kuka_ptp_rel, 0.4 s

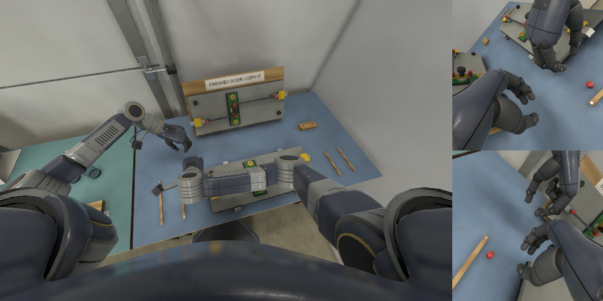R joints -10 42 -87 94 1 -91 82, 337 140 85, 6 0 -100, 96 26 6, 23, tips 15 28 124, 23 66 125, 6 66 125, -10 40 66, -21 39 60. L joints 61 62 -91 84 97 -73 -72, 443 200 108, 0 0 -100, 0 100 0, 22, tips 15 -29 125, 24 -65 125, 7 -65 125, -10 -40 66, -21 -39 59. Torso joints 698. Base. Head 0 60. Camera 100 2 692, 50 0 -87, 0 -100 0

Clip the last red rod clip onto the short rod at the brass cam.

R: PTP_REL {A1 -9.76, A2 -0.45, A3 2.20, A4 -11.17, A5 -2.00, A6 5.16, A7 5.49}
R: GRIP(23.5)
L: PTP_REL {A1 -0.17, A2 0.09, A3 0.05, A4 0.08, A5 -0.03, A6 0.02, A7 0.26}
L: GRIP(22.2)
